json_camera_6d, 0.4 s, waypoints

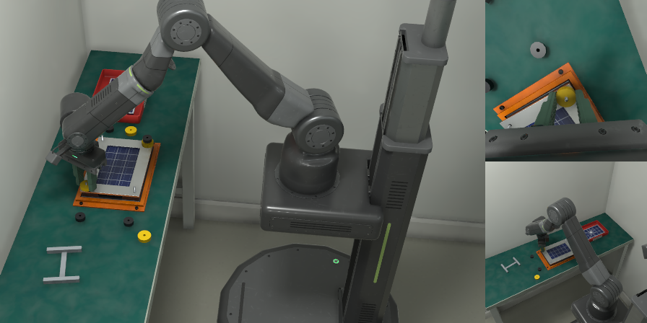R -390 53 1885, -4 74 67, -85 -38 36, 29. Base. Camera 1376, 4 -74 -68
{"arm": {"position": [-0.390, 0.053, 1.885], "rotation": [-0.519, 0.560, -0.645, -0.854, -0.376, 0.360], "gripper": 0.029}, "base": [0.000, 0.000, 0.000]}

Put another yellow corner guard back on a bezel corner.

{"arm": {"position": [-0.390, 0.055, 1.885], "rotation": [-0.519, 0.559, -0.646, -0.854, -0.377, 0.360], "gripper": 0.046}, "base": [0.000, 0.000, 0.000]}
